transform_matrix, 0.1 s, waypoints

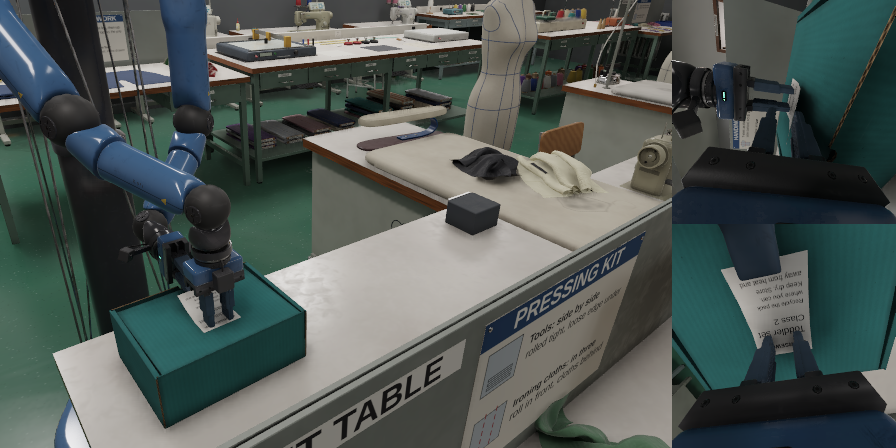R 583 31 126, 0 0 -100, -4 100 0, 27. L 488 26 143, 99 3 -15, -15 0 -99, 24. Base. Camera 1323 -266 724, -70 54 -46, 60 80 3
right matrix: -0.999 -0.040 0.002 0.583 -0.040 0.999 0.002 0.031 -0.002 0.002 -1.000 0.126; gripper: 0.027
left matrix: 0.035 -0.154 0.988 0.488 -0.999 -0.005 0.035 0.026 -0.001 -0.988 -0.154 0.143; gripper: 0.024
base: 0.000 0.000 0.000

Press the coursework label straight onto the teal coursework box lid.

right matrix: -0.999 -0.052 0.001 0.583 -0.052 0.999 0.005 0.031 -0.002 0.005 -1.000 0.122; gripper: 0.028
left matrix: 0.035 -0.152 0.988 0.468 -0.999 -0.005 0.034 0.025 0.000 -0.988 -0.152 0.146
base: 0.000 0.001 0.000
